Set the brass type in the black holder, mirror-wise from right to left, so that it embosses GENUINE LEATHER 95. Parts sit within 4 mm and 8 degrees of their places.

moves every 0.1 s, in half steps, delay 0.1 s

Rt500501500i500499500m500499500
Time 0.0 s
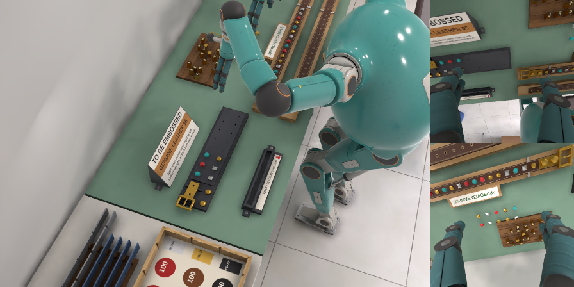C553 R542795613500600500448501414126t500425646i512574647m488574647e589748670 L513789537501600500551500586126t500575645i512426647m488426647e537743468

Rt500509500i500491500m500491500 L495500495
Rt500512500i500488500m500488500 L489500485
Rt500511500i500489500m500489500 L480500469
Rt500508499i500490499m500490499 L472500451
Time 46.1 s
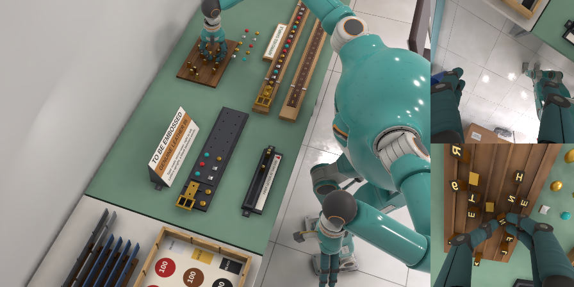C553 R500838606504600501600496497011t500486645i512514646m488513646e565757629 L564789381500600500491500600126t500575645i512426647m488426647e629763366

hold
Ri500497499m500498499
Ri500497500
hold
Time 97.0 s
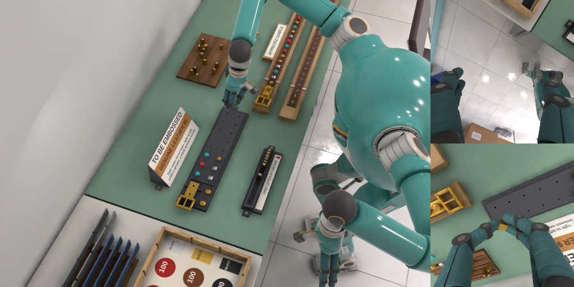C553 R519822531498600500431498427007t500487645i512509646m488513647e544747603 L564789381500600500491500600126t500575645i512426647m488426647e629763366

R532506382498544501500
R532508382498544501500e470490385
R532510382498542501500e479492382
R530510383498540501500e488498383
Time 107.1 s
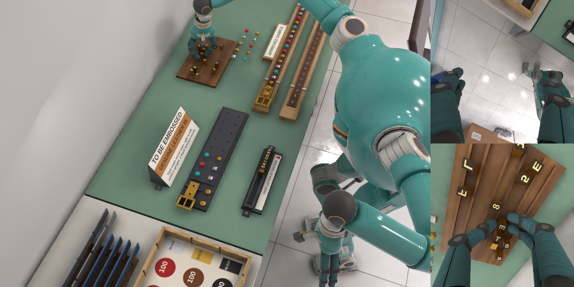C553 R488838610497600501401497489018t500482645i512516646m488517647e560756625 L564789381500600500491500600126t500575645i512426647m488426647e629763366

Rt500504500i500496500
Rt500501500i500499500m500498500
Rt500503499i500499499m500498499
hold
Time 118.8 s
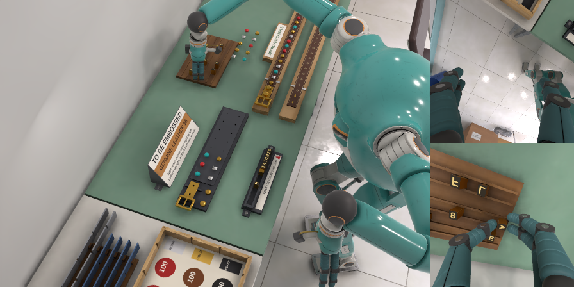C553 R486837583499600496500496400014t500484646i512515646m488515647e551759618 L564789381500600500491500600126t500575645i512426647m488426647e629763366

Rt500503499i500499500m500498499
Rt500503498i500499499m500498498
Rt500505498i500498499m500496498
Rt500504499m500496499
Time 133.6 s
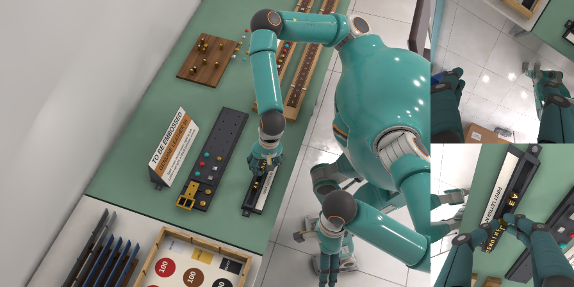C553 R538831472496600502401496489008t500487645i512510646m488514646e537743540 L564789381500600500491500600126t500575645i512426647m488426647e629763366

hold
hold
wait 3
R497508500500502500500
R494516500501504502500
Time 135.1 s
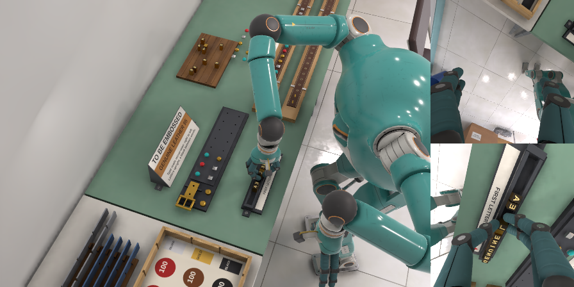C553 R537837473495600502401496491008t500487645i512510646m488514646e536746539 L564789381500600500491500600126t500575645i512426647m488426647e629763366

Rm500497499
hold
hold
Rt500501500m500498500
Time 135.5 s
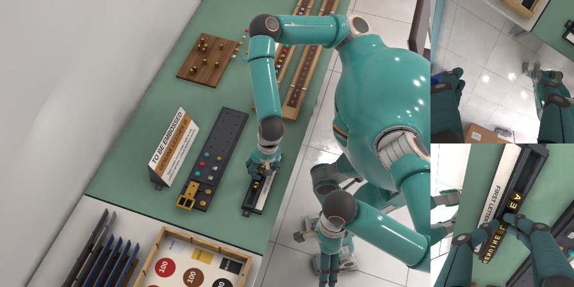C553 R537838473495600502401496491008t500487645i512510646m488514646e536746539 L564789381500600500491500600126t500575645i512426647m488426647e629763366

Rt500499500m500500501
R497500500t500498500i500502500m500502500
hold
R500500500
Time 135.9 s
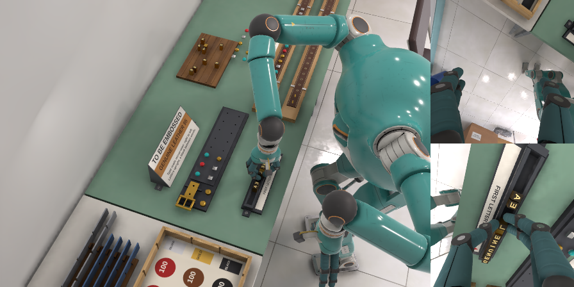C553 R537838473495600502401496491010t500485645i512510646m488515647e536747539 L564789381500600500491500600126t500575645i512426647m488426647e629763366

Rm500500499
Rm500499500
R498500501
R498496501
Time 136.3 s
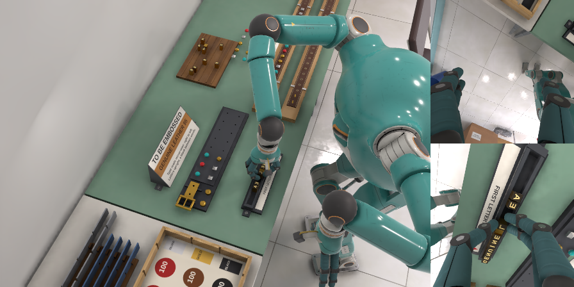C553 R537838473495600502401496491012t500485645i512512646m488515646e536746539 L564789381500600500491500600126t500575645i512426647m488426647e629763366

R500488500
R500472503
R498458507
R491456526i500502500
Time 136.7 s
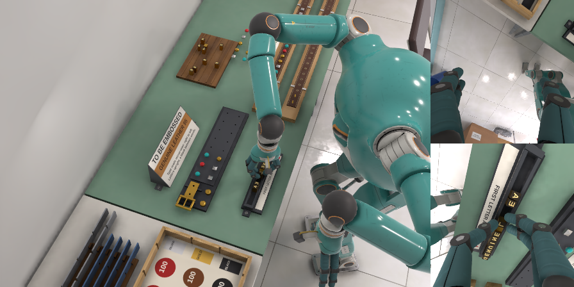C553 R537835474495600502401496491011t500485645i512512646m488515646e536745540 L564789381500600500491500600126t500575645i512426647m488426647e629763366

R479466558t500499500i500503500m500501500e498470561
R469476589i500503501e496472586
R465482611500498500500e496480607
R461488622e501488619
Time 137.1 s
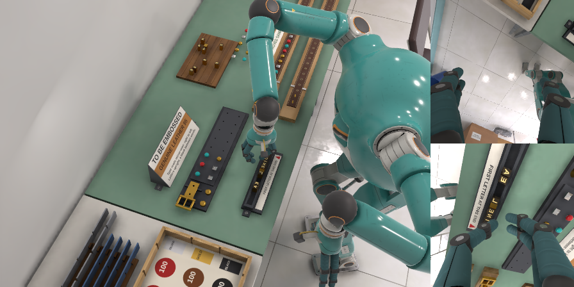C553 R532826489495600502401495490014t500484645i512514646m488515646e536738560 L564789381500600500491500600126t500575645i512426647m488426647e629763366

R458490625502498499500i500501500e508496618
R458492625e517500616
R460492624e527500612
R460494624
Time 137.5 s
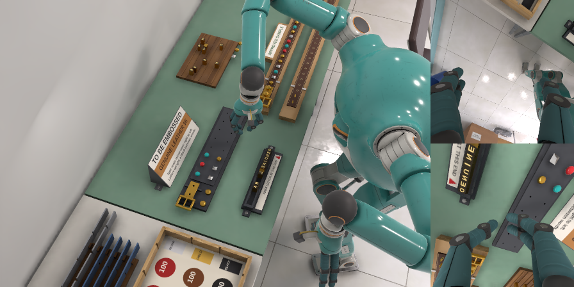C553 R524824512496600502401496489015t500484645i512515646m488515646e538737580 L564789381500600500491500600126t500575645i512426647m488426647e629763366

R458496625503498500500
R459496626
R461500625502498499500e548516588
R460502624e549512574
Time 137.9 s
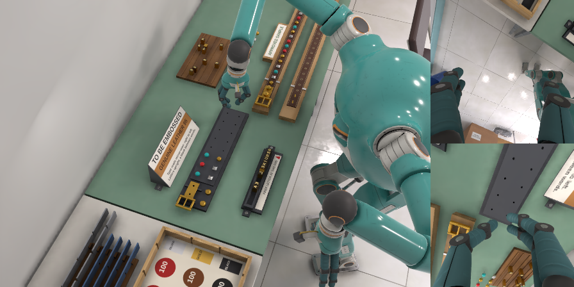C553 R514823543496600502401496488015t500484645i512515646m488515646e549741608 L564789381500600500491500600126t500575645i512426647m488426647e629763366

R460502624500498500500
R461502625
R461506625501498502500
R460508624503498500500
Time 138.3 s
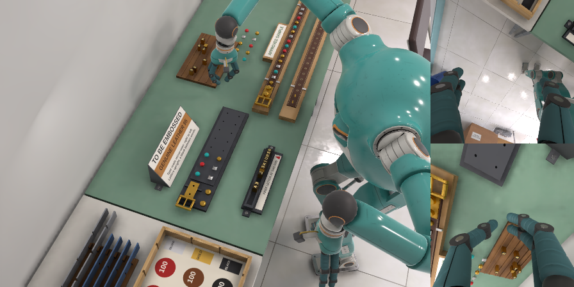C553 R507824567497600501401497487015t500484645i512515646m488515646e557745619 L564789381500600500491500600126t500575645i512426647m488426647e629763366

R460510624e527514527
R460510624500498500500e521512521
R461512622e515514517
R466514610e505514509
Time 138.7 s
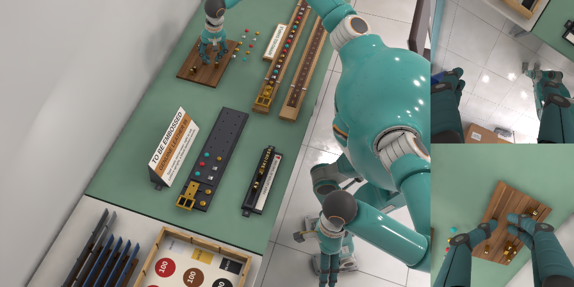C553 R496826598497600501401497485015t500484645i512515646m488515646e565750627 L564789381500600500491500600126t500575645i512426647m488426647e629763366

R473514588503498500500
R481516560
R488518532
R495518512
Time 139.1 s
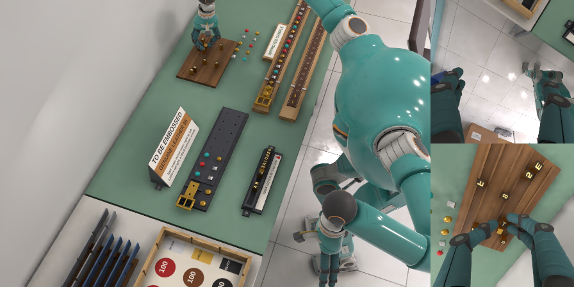C553 R491830615497600502401497484015t500484645i512515646m488515646e564752627 L564789381500600500491500600126t500575645i512426647m488426647e629763366

R498512504
R500506500
hold
hold
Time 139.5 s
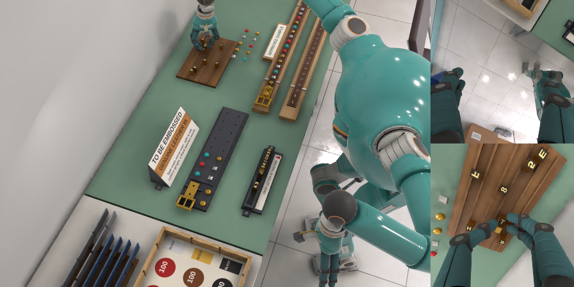C553 R491832616497600502401497484015t500484645i512515646m488515646e563753627 L564789381500600500491500600126t500575645i512426647m488426647e629763366

hold
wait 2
R497508500498500501500
R497516500
R497520500
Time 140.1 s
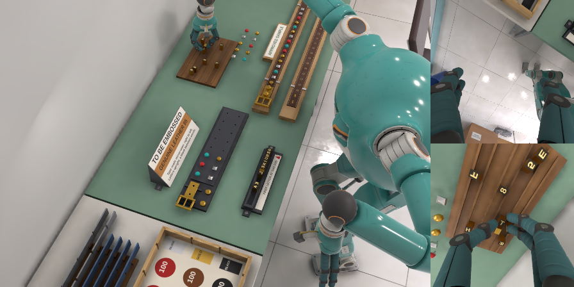C553 R490833616496600501401496484015t500484645i512515646m488515646e563753627 L564789381500600500491500600126t500575645i512426647m488426647e629763366

R500522500
R500518500
R500512500
R500506500
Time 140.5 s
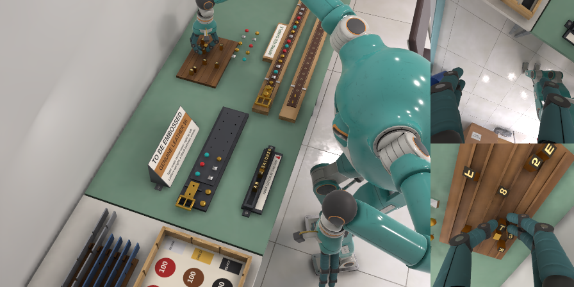C553 R490837615496600501401496484015t500484645i512515646m488515646e562754627 L564789381500600500491500600126t500575645i512426647m488426647e629763366

hold
hold
Rt500504500i500496500m500495500
hold
Rt500504500i500495500
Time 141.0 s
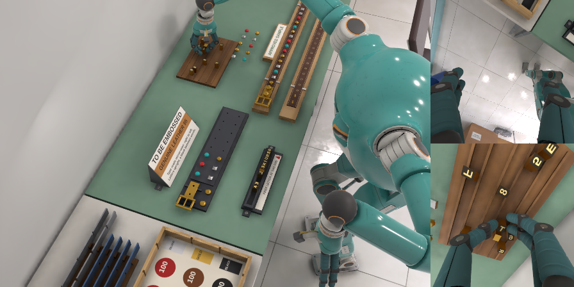C553 R490838615496600501401496484010t500486645i512513646m488513647e562755627 L564789381500600500491500600126t500575645i512426647m488426647e629763366

Rt500501500i500499500m500499500
Rt500503499i500499499m500498499
hold
Rt500503499i500498500m500497499
Ri500498500
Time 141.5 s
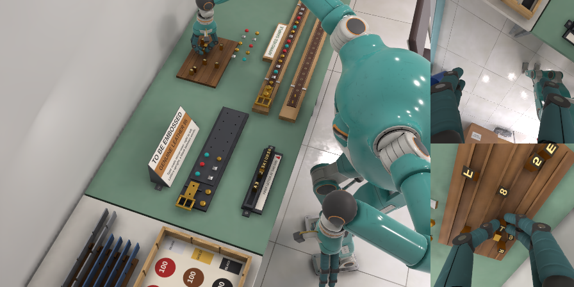C553 R490837615496600501401496484007t500488645i512511646m488512647e562755627 L564789381500600500491500600126t500575645i512426647m488426647e629763366

Rm500496499
R502500499
hold
Rt500503499
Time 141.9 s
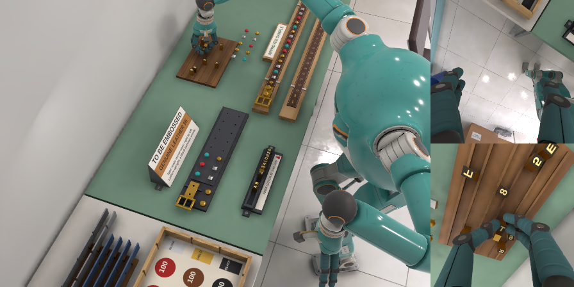C553 R490838615496600501401496485006t500488645i512509646m488512647e562755627 L564789381500600500491500600126t500575645i512426647m488426647e629763366

R501496502
R501488502
R502474499
R502458499
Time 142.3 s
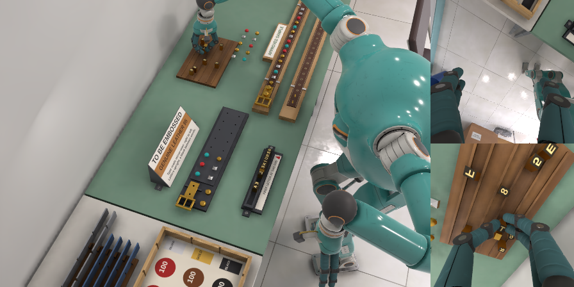C553 R491836616496600501401496485005t500488645i512509646m488512647e563754627 L564789381500600500491500600126t500575645i512426647m488426647e629763366

R504448483500504500500
R508448455500512500500e507476496
R515460423500518500500e501476492
R522476395499522498500e490480485
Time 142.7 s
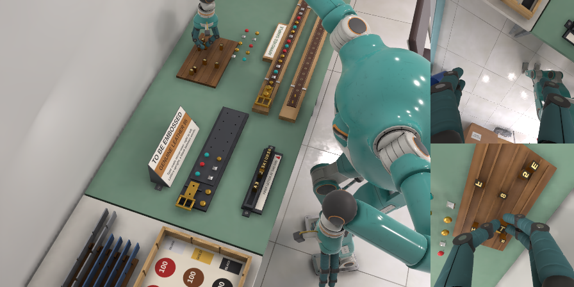C553 R492825609496600502401496490005t500488645i512509646m488512647e565750627 L564789381500600500491500600126t500575645i512426647m488426647e629763366

R524486383499524498500e481482479
R525490380499528498500e472482471
R526492378499530498500e470478465
R525492377499532498500
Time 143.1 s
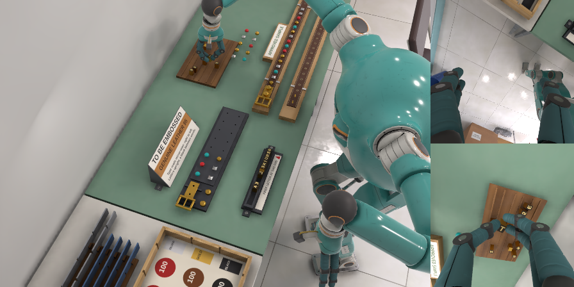C553 R498822583497600502401497510005t500488645i512509646m488512647e559745621 L564789381500600500491500600126t500575645i512426647m488426647e629763366

R526494378500534500500
R526494378498536501500
R526496378497538500500e457476434
R526498378499538498500e457474424
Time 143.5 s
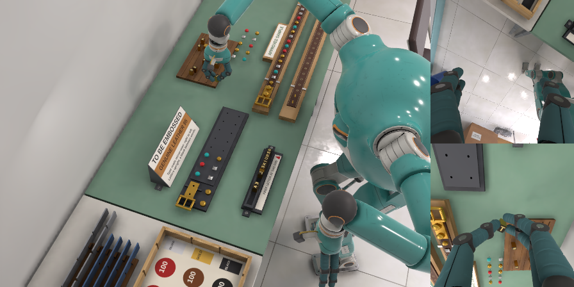C553 R504821557497600503406496535005t500488645i512509646m488512647e550741608 L564789381500600500491500600126t500575645i512426647m488426647e629763366

R528500377499538498500e457478415
R526500376499538498500e460482410
R526502378498538501500e465486403
R526504378498538501500e471490400
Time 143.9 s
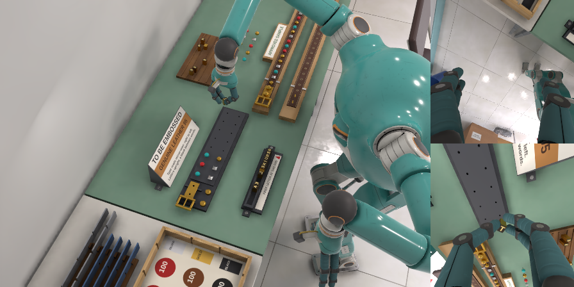C553 R509821530499600504420497560005t500488645i512509646m488512647e541736588 L564789381500600500491500600126t500575645i512426647m488426647e629763366

R526506378500538500500e477494395
R526504378499538498500e484496394
R529508379499536498500e490502389
R527508380500534500500e497506388
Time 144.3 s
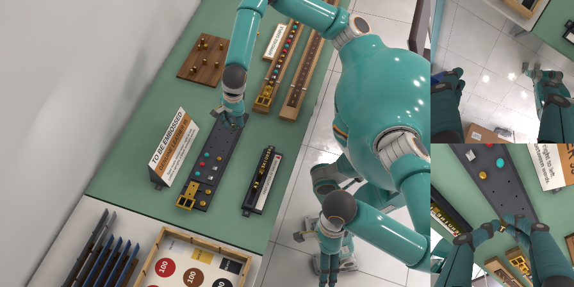C553 R515822503500600504440497580005t500488645i512509646m488512647e537736563 L564789381500600500491500600126t500575645i512426647m488426647e629763366

R527512380500532500500e503516385
R527512380498530501500e511518389
R527514380498528501500
R527512380498526501500
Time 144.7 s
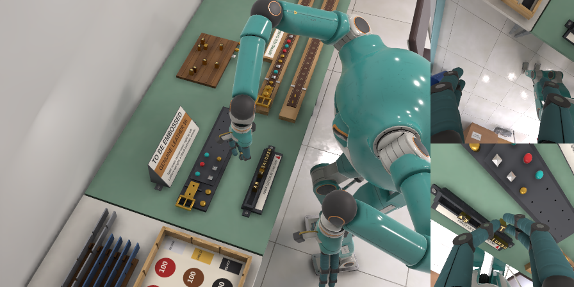C553 R521824477501600505461496592005t500488645i512509646m488512647e539740538 L564789381500600500491500600126t500575645i512426647m488426647e629763366

R524516394500520500500
R520516413500516500500
R512518441500512500500
R506520468498506501500
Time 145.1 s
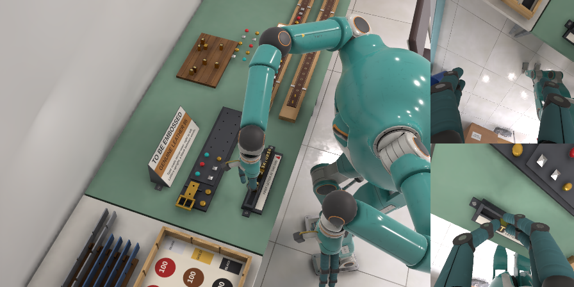C553 R526828457501600505474495596005t500488645i512509646m488512647e544747523 L564789381500600500491500600126t500575645i512426647m488426647e629763366

R504518486498504501500e508508482
R502512496
R499504498
hold
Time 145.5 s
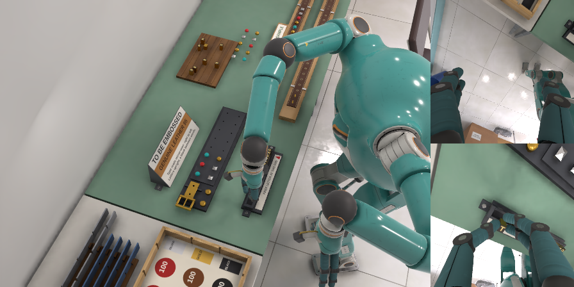C553 R527831452501600505478495597005t500488645i512509646m488512647e546751518 L564789381500600500491500600126t500575645i512426647m488426647e629763366

hold
hold
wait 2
R497508503505498496500
R494516502509498492500
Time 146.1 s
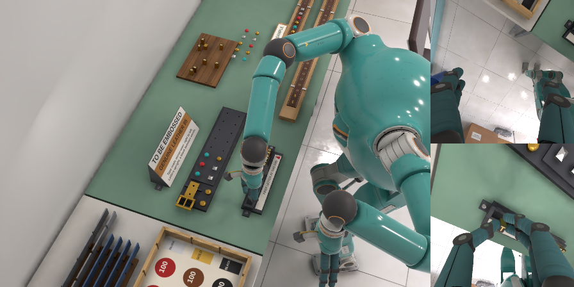C553 R527831452501600505478495597005t500488645i512509646m488512647e546752517 L564789381500600500491500600126t500575645i512426647m488426647e629763366

R497518500
R500514500
R500512503
R498512501
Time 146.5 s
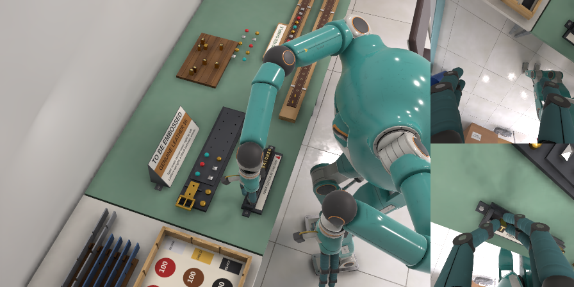C553 R526835452505599509477492597005t500488645i512509646m488512647e546756515 L564789381500600500491500600126t500575645i512426647m488426647e629763366

R499514498
R502514499
R500508500t500502500m500495498
hold
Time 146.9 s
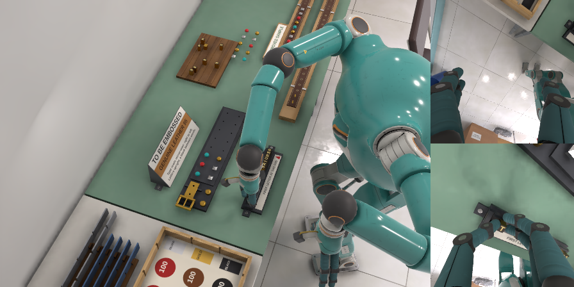C553 R526838452504600509477492597005t500488645i512509646m488512647e546758515 L564789381500600500491500600126t500575645i512426647m488426647e629763366

hold
hold
Rt500502499m500498499
R501500502t500500499m500500501
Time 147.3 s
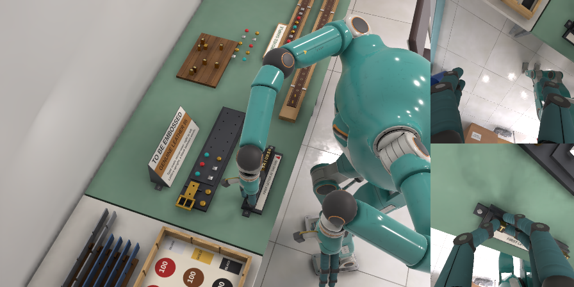C553 R526838452504600509477492597005t500488646i512509646m488511647e546758515 L564789381500600500491500600126t500575645i512426647m488426647e629763366

Rt500498500i500502500m500502500
Rt500497500i500503500m500503500
Rt500496500i500505500m500504499
Rt500496500m500504500
